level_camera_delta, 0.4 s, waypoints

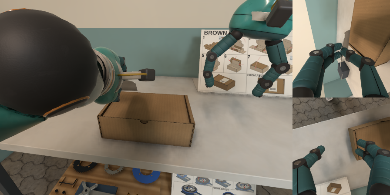R 177 106 268, -13 99 0, -94 -12 33, 73, tips 0 -48 145, 12 44 147, -12 41 146. L -66 116 320, 3 38 93, -3 93 -38, 0, tips 0 7 144, 12 -5 146, -12 -5 146. Base. Head -6 27. Camera 1064, 0 46 89, 100 0 0

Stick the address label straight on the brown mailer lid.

R479507526488530511486t500507500i500492500m500492500 L579511511500509500500t500488494i500512494m500512494 B500500500
